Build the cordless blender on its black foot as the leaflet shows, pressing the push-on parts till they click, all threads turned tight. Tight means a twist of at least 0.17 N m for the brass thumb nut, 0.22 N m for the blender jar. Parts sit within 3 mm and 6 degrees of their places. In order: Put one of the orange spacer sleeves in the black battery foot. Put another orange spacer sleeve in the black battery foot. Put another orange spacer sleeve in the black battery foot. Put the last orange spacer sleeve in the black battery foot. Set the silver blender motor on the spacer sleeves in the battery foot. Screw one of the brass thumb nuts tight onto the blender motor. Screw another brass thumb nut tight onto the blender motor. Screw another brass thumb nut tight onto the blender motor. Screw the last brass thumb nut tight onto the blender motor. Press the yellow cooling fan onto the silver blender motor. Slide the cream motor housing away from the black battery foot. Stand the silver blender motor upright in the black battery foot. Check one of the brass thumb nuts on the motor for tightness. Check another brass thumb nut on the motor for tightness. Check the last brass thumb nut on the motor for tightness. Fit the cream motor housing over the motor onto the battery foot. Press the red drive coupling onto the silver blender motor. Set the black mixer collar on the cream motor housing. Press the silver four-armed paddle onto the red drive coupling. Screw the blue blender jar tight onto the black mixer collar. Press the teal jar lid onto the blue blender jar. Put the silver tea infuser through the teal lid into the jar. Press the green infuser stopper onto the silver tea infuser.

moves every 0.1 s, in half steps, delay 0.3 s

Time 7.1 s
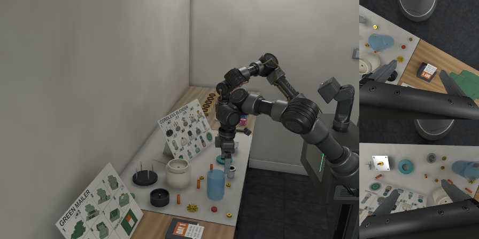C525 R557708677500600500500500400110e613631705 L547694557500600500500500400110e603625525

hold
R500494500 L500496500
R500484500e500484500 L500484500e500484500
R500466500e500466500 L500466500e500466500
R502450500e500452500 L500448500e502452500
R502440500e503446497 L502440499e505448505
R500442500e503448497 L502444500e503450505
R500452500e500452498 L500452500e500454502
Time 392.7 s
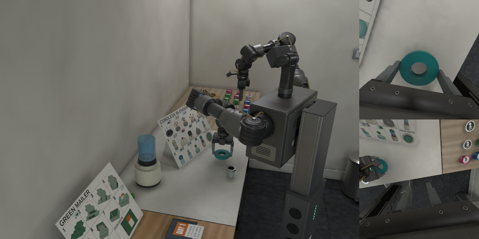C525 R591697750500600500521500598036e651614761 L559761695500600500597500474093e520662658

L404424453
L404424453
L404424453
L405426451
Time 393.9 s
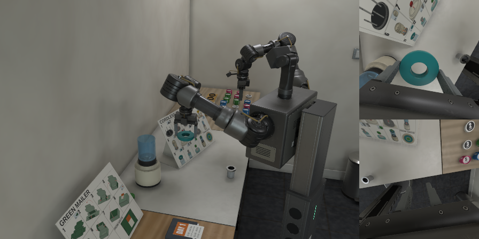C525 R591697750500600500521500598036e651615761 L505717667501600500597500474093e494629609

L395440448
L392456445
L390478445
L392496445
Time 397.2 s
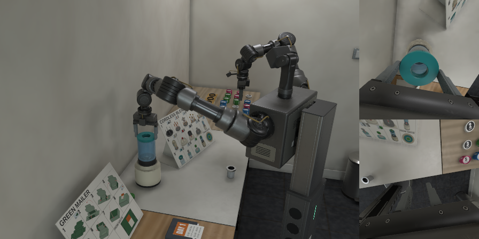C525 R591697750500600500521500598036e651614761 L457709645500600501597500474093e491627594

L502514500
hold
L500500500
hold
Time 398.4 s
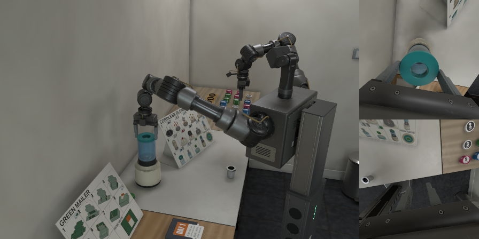C525 R591697750500600500521500598036e651614761 L457710645500600500597500474093e491627595

L500520502
L500526502
L500530502
L500536502
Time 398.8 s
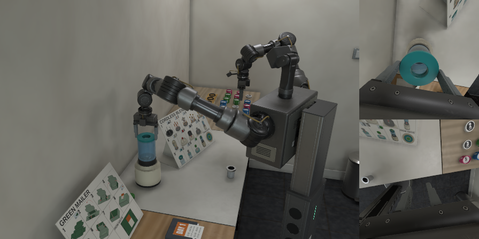C525 R591697750499600500521500598036e651614761 L457710645500600500597500474093e491627595

L500540502
L500544500
L495504503499500498500
L498502501
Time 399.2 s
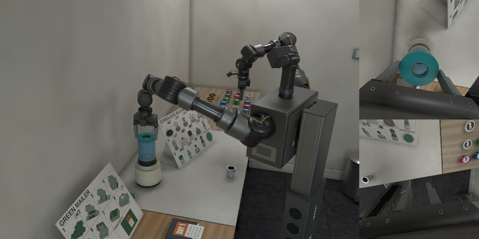C525 R592697750499600500521500598036e651614761 L457710645499600500597501475093e491628595

hold
hold
hold
hold
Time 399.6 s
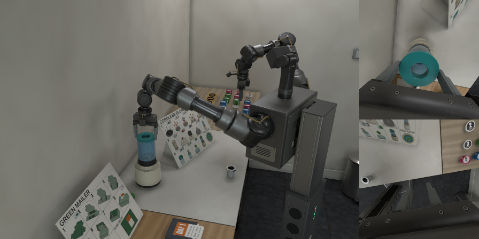C525 R591697750500600500521500598036e651615761 L457710646499600500597501474093e491628595

L502496500
L502492500
hold
L502492499
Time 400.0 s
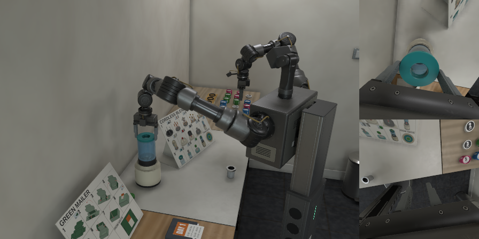C525 R591697750500600500521500598036e651614761 L457710646499600500597501475093e491628595

L502494499
hold
hold
hold
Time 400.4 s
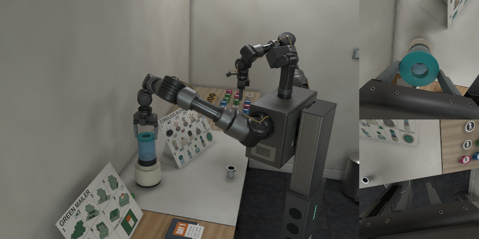C525 R591697750500600500521500598036e651614761 L457710646499600500597501474093e491627595

L502500499
L502502499
L502506499
L502506499
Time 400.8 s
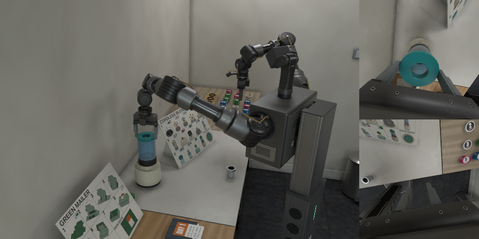C525 R591697750500600500521500598036e651614761 L457710646500600500597500475093e491627595

hold
L500502500500500498500
hold
hold
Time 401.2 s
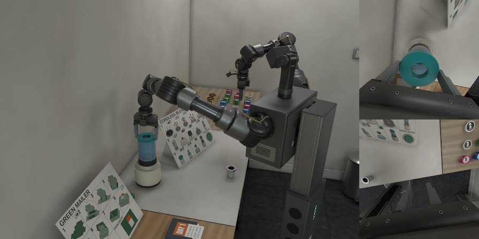C525 R591697750500600500521500598036e651614761 L457710645499600500597501475093e491627594

hold
L502502500500500498517
hold
hold
hold
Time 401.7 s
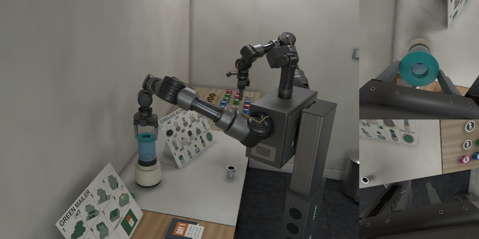C525 R591697750500600500521500598036e651614761 L457710645499600500597501475093e491627594

hold
hold
hold
hold
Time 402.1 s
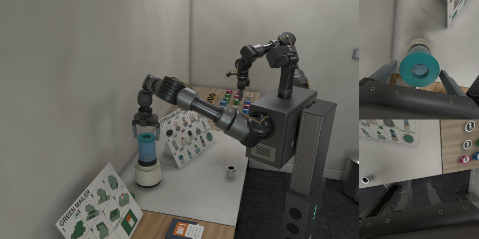C525 R591697750500600500521500598036e651614761 L458711646500600500597500474110e491628594

L500470500
L507444504
L538432521
L575448538500500500466
L605472552e522466511
L617496551e521468513
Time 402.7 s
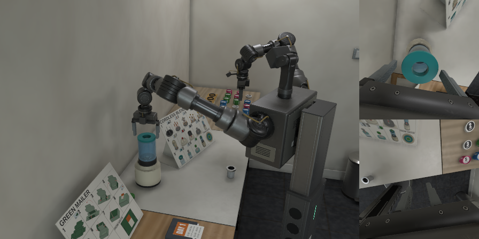C525 R591697750500600500521500598036e651614761 L458706646500600500597500475110e492625594

L625524538
L628540524
L625554509
L623562503
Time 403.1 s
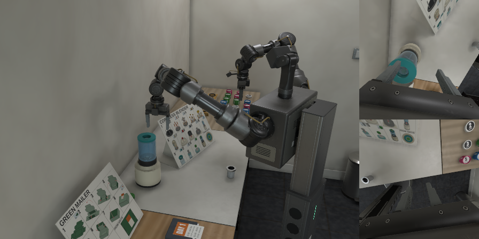C525 R591697750500600500521500598036e651614761 L475699654500600500597500475084e496618596

L623568501
L624568499
L622566498
L622566498
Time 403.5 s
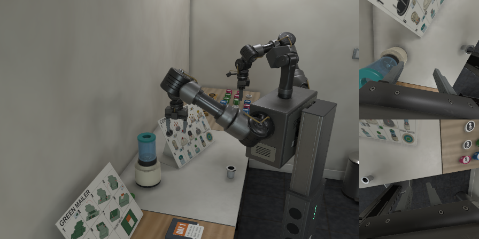C525 R591697750500600500521500598036e651614761 L498708657499600500597501475076e495620598

L622566498
L620566498
L620566498
L620566498
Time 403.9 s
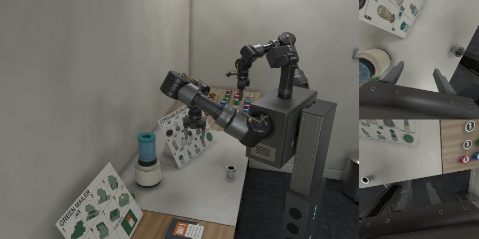C525 R591697750500600500521500598036e651614761 L522721657499600500597501475076e495626608

L620568498
L617568499e572552622
L603566498
L587562498
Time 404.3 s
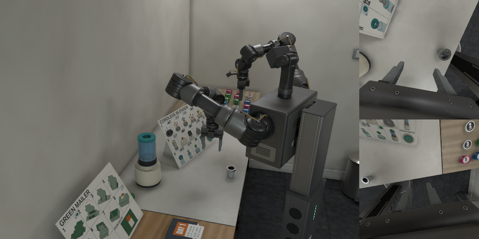C525 R591697750500600500521500598036e651614761 L544734657500600500597500475076e500634628

L558556497
L533548498
L513532499
L504516499
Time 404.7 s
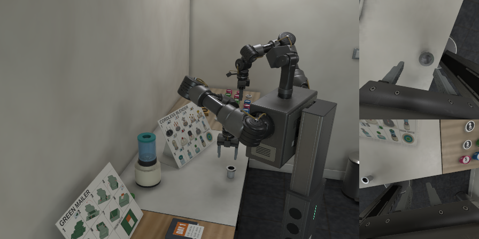C525 R591697750500600500521500598036e651614761 L565747657500600500597500475076e514645649

L500506500
hold
hold
hold
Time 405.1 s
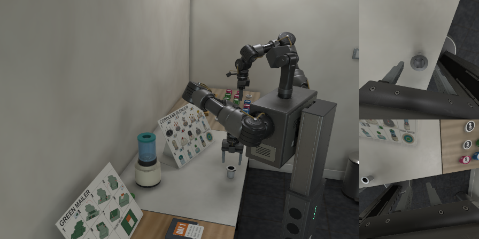C525 R591697750500600500521500598036e651614761 L569754657500600500597500475076e517652654

L500512500
L500524502
L500534502
L500534500
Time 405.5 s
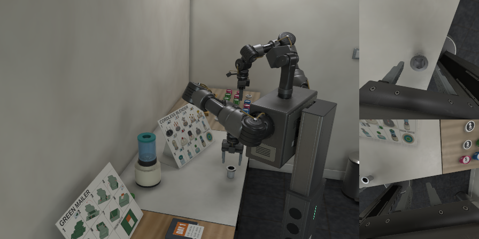C525 R591697750500600500521500598036e651614761 L569754657500600500597500475076e517653654

L500530498
L500522500
L500512500
L500506500
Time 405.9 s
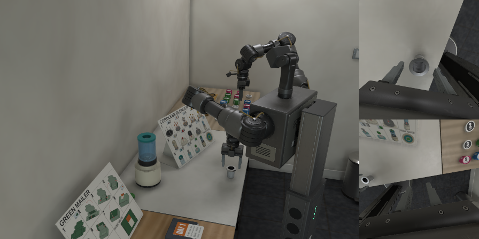C525 R591697750500600500521500598036e651614761 L569760657500600500597500475076e517658655

hold
L500500500500500500473
hold
hold
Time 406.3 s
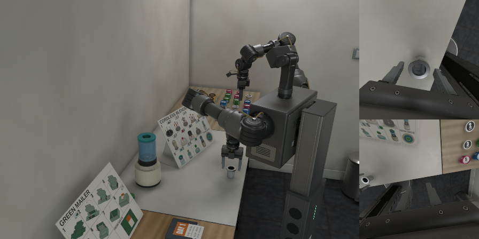C525 R591697750500600500521500598036e651614761 L569763657500600500597500475076e517662655

hold
hold
hold
hold
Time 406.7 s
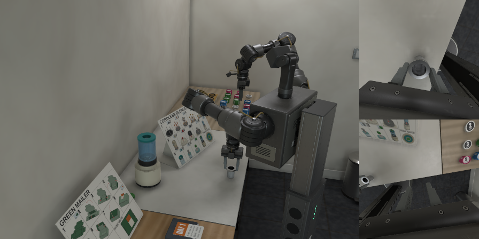C525 R591697750500600500521500598036e651614761 L569763657500600500597500475051e517662655

hold
L494472499
L486444499
L462422497e470414460
L438418493
L412414489
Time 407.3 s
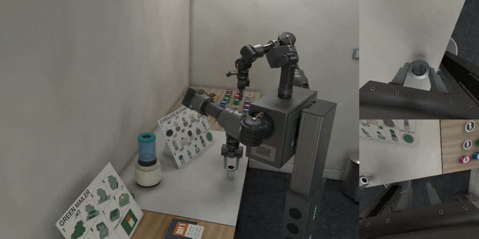C525 R591697750500600500521500598036e651614761 L569760657500600500597500475051e517660655

L402416489
L394416489
L394416489
L394418489
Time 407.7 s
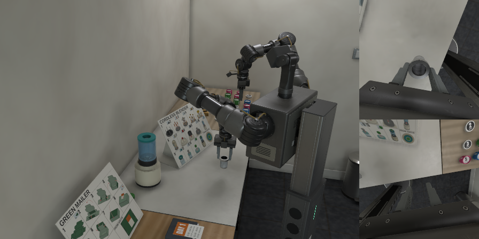C525 R591697750500600500521500598036e651614761 L556744656500600500597500475051e508644644

L394418489
L396420490e483448389
L396420490
R500500500 L394418489
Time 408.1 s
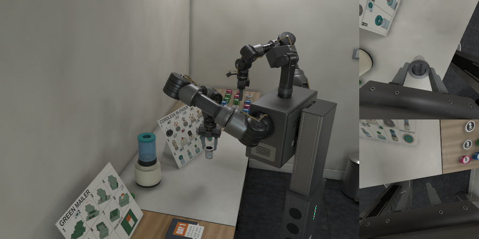C525 R591697750500600500521500598036e651614761 L536728653500600500597500475051e497631619

L396418490
L396418490
L396420490e523454456
L394422489e532446471
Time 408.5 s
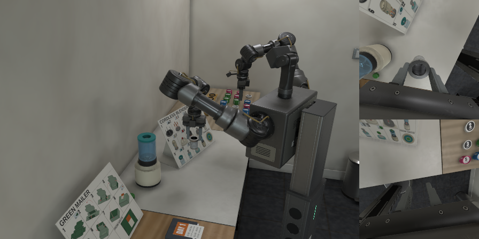C525 R591697750500600500521500598036e651614761 L515712651501600500597500475051e494622599

L391422491
L389426490
L383436489
L378456487
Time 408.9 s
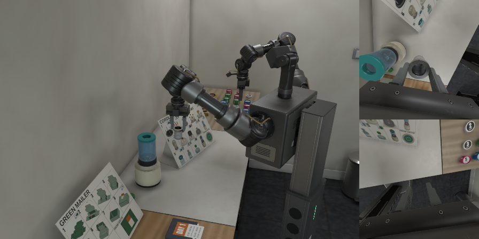C525 R591697750500600500521500598036e651614761 L495697649501600500597499475051e498614588

L378476487
L391502491
L411520493
L446534495
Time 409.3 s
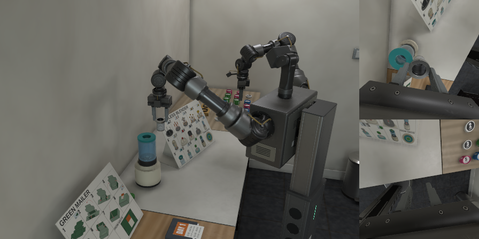C525 R591697750500600500521500598036e651614761 L473686647501600501597499475051e501610590

L476536498
L494528499
L500516500
hold
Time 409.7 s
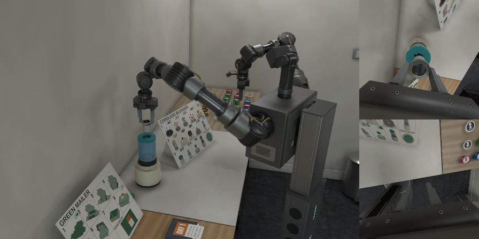C525 R591697750500600500521500598036e651614761 L458689645501600500597499475051e499614597

hold
hold
hold
hold
